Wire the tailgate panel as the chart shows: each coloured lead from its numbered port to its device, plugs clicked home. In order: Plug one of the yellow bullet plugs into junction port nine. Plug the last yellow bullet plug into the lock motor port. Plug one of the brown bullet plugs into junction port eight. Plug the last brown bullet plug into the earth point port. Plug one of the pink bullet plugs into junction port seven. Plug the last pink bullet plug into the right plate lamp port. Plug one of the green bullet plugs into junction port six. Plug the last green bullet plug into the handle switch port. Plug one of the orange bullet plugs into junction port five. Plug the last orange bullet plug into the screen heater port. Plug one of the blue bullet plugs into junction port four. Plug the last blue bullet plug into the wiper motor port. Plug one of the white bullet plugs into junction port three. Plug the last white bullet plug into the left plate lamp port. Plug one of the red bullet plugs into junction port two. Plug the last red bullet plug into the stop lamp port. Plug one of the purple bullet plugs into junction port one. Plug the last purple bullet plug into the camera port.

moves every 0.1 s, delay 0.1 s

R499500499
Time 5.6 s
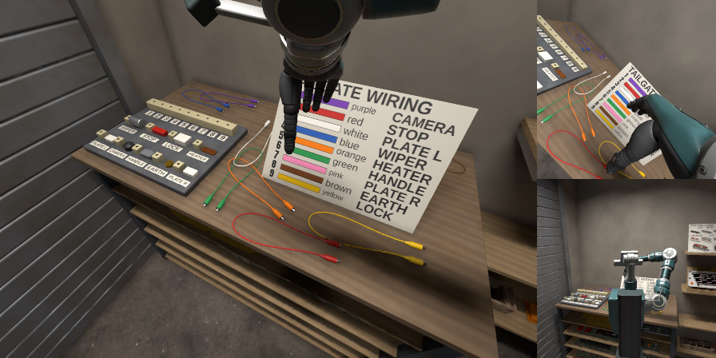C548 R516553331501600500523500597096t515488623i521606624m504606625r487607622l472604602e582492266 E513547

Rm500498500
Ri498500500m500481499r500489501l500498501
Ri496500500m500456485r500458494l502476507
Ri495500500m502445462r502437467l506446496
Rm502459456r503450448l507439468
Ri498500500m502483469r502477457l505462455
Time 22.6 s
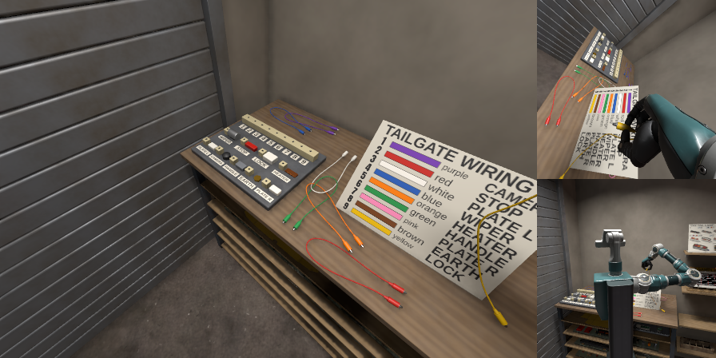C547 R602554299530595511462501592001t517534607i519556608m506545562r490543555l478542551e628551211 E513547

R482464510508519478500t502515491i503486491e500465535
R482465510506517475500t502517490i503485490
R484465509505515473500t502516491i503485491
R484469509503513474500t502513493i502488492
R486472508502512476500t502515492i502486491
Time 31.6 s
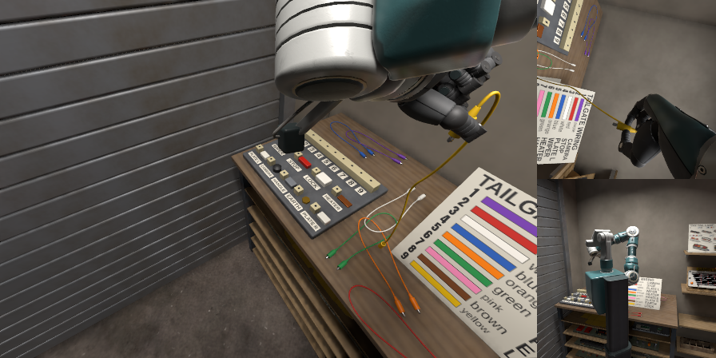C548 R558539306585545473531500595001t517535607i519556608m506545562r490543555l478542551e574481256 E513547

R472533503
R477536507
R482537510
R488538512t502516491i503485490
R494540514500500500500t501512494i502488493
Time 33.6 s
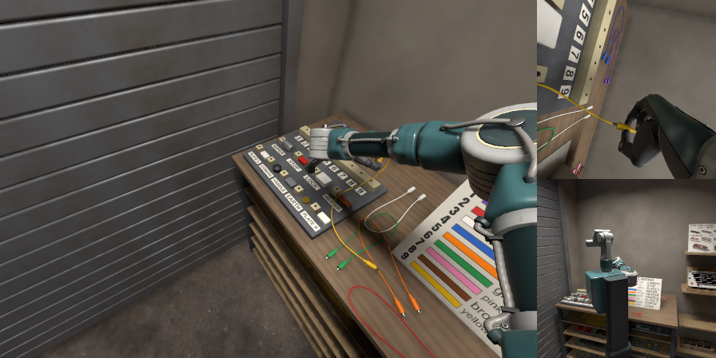C548 R588616373584545471532501595001t517535606i519555608m506545562r490543555l478542551e577551301 E513547

R519527525e493546503
R511523514e496540500
R506521505e495527500
R502512501t503516491i503485490e495513501
R499507500t502512494i502489493
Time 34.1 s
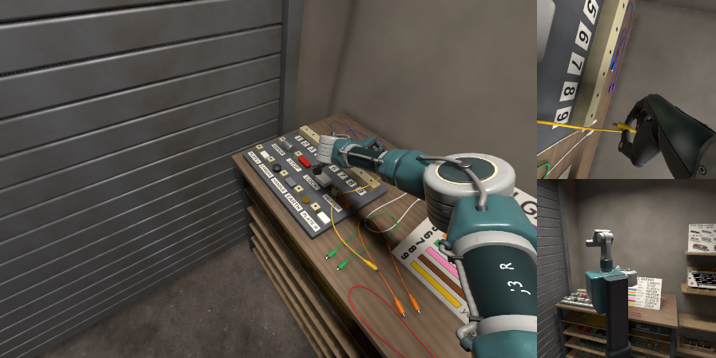C548 R594628380585545472531500595001t517535606i519556608m506545562r490543555l478542551e575566302 E513547

R499502500t502508496i502492495
R499500499
Rt502509496
hold
hold
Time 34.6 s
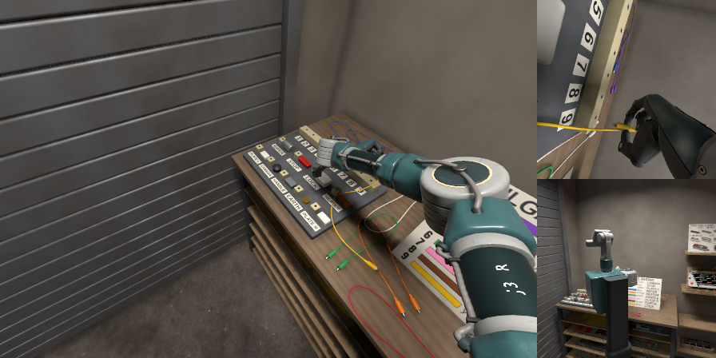C548 R594628381585545473531500595001t517534607i520556608m506545562r490543555l478542551e575567302 E513547

hold
hold
R499498499
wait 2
R499499499
hold
R499501499501500499500
R498504498503500497500
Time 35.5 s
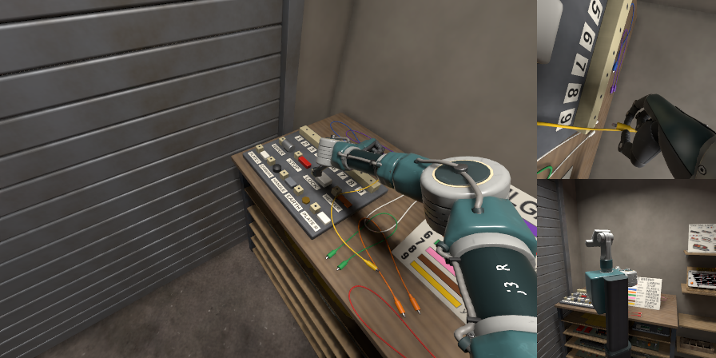C548 R594628381585545473531499595001t517534607i520556608m506545562r490543555l478542551e575567302 E513547

R498507497506500496500
R497508496507500495500
R498509496508500495500e497517498
R498510497508500494500e495519497
R499511497507500495500t503509495
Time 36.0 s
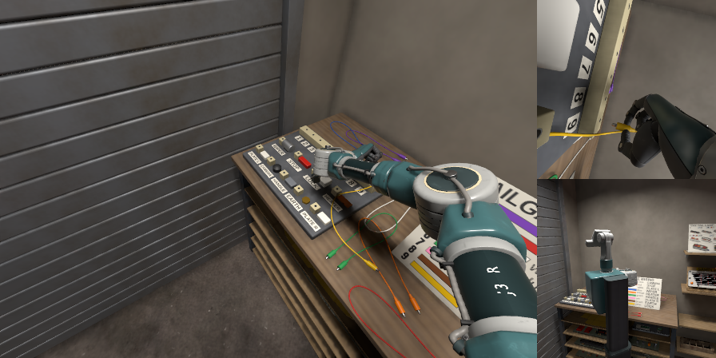C548 R593632380588542478530487595001t517534607i520556608m506545562r490543555l478542551e574573301 E513547

R498509498
R498508498
R499508499
R499508499
R499507499
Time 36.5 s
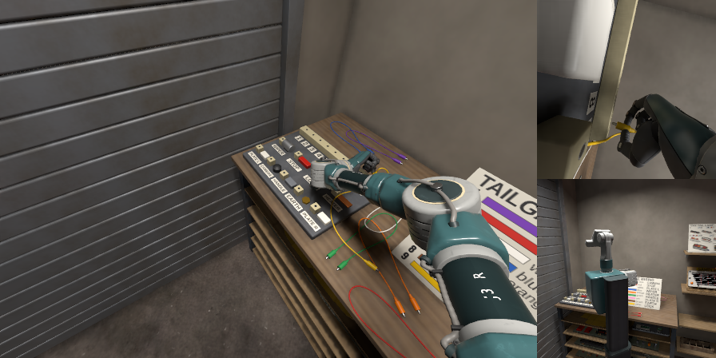C548 R593637380590540480529482594001t518534606i520556608m506545562r490543555l478542551e571577301 E513547

R499507498t502510496i500491495
Rt503512495i501489494
Rt504513494i502488493
R498505499t504515493i502486492
Rt505516491i502484490
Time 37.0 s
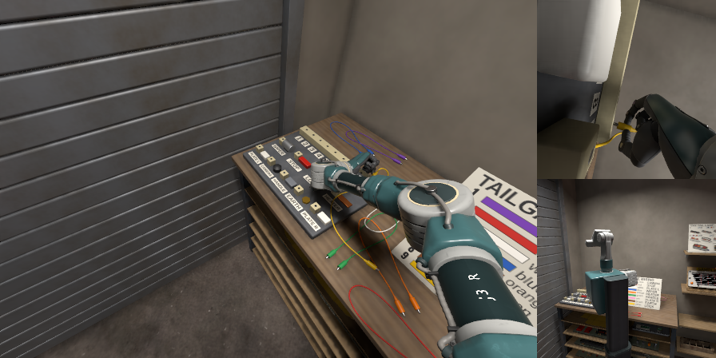C548 R594638380590540480530481594001t516535606i518556608m506545562r490543555l478542551e571578302 E513547

R498503499t505518490i504483489
R499498499500500500500
R500493499
R500493499
R499494498t503516492i503485491
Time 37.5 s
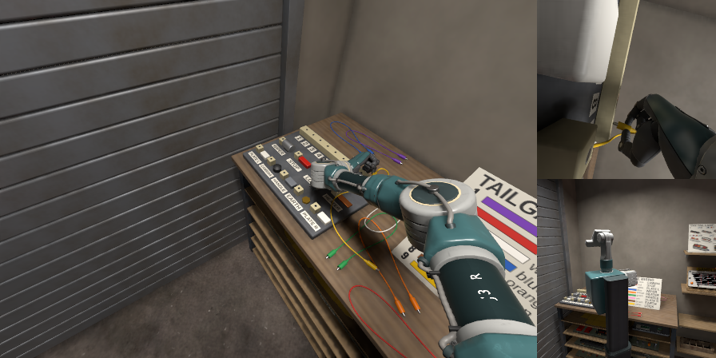C548 R594636380589540480529481594001t518535606i519556608m506545562r490543555l478542551e572576301 E513547

Rt502511495i502489494
Rt502508496i502492495
hold
R500499499498500499500
R499499499495500499500i501491495
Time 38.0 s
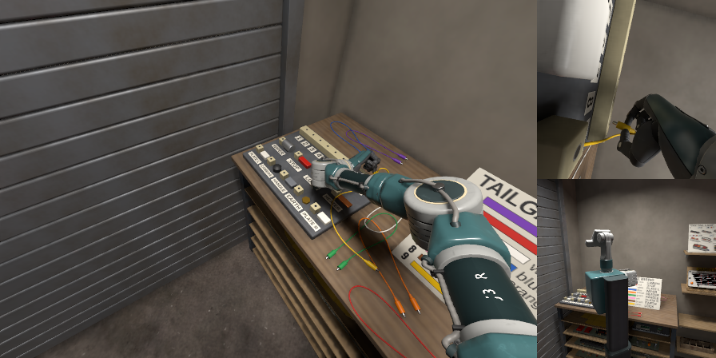C548 R594636380590540480529481594001t519534606i520556608m506545562r490543555l478542551e572576301 E513547

R499499500491500499500
R499499500489500500500
R499500499492500500500
R500500499496499500500
R500502498
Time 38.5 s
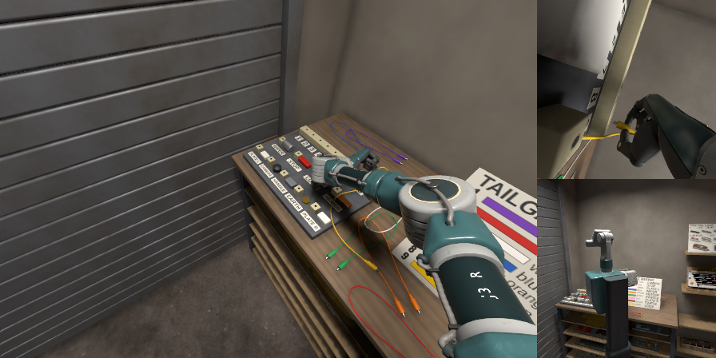C548 R594636380590536474529494595001t519534606i519556608m506545562r490543555l478542551e570576301 E513547

R500504498
R499507499
R498507499
R498506499t501510496i502490495
R499504499500500500500t501512494i502488493
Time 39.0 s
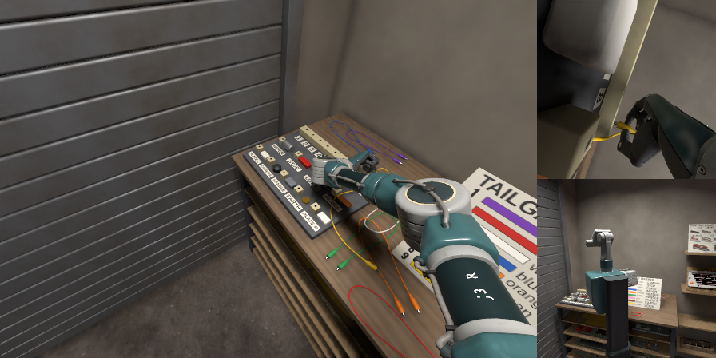C548 R594638380590536475529494596001t518534606i519556608m506545562r490543555l478542551e569578302 E513547

Rt502513494i502487492
Rt502515492i501485490
Rt503517491i503483489
R497503498501500500500t504518490
R496504498503499500500
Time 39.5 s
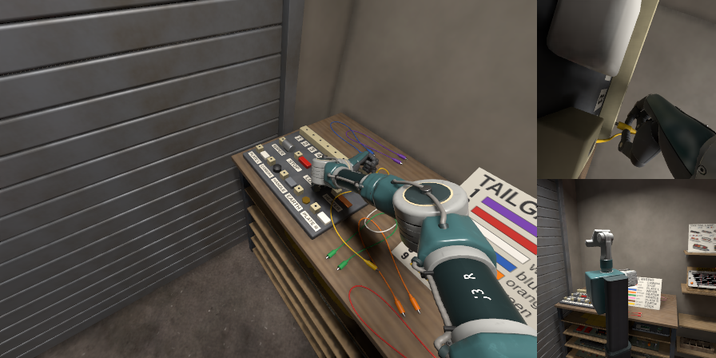C548 R594638380590536475529494595001t517535606i519556608m506545562r490543555l478542551e569578302 E513547

R496505498504499500500
R496506498503499500500
R496508498
R497509498
R497510498
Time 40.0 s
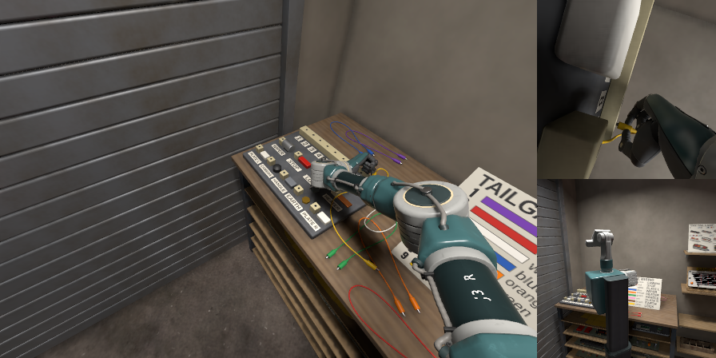C548 R594639381590537477528489595000t516535606i519556608m506545562r490543555l478542551e569579302 E513547

R497511498
hold
R498507498
hold
hold
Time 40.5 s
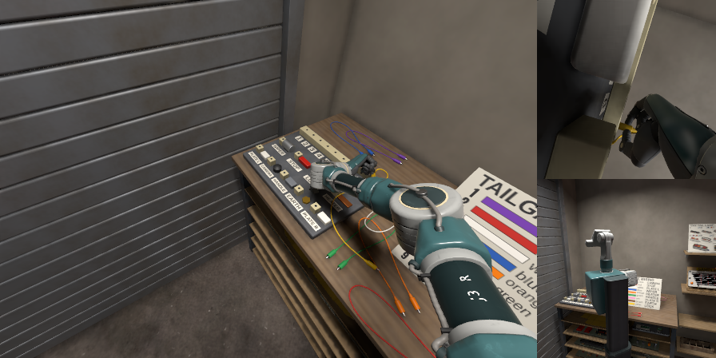C547 R594640381590537477528489595000t516535606i518556608m506545562r490543555l478542551e568580302 E513547

R498507498498499503500
R498507498498499505500
R498508498498500504500
R498509498
hold
